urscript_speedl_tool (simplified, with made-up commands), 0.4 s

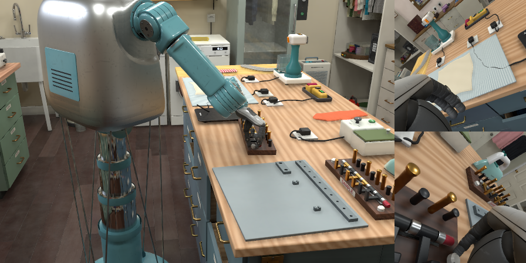R 203 597 1354, -8 98 -20, 87 -3 -49, 4, tips 14 35 124, 15 63 125, 6 44 65. L -232 409 1930, 0 100 0, -84 0 -54, 60, tips 15 -9 125, 21 -84 126, 4 -85 125. Base. Camera 632, 0 37 93, 100 0 0

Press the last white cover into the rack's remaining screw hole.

right: speedl(in_tool([-0.002, 0.001, -0.002, 0.00, 0.00, 0.00]), a=5)
right: rq_move(255)
right: set_thumb([-0.003, -0.018, 0.004])
right: set_index([-0.003, 0.021, 0.006])
right: set_middle([0.000, 0.000, 0.003])
left: speedl(in_tool([0.000, 0.000, 0.000, 0.00, 0.00, 0.00]), a=5)
left: rq_move(96)
left: set_thumb([0.000, 0.000, 0.000])
left: set_index([0.000, 0.000, 0.000])
left: set_middle([0.000, 0.000, 0.000])
set_base([0.000, 0.000, 0.000])
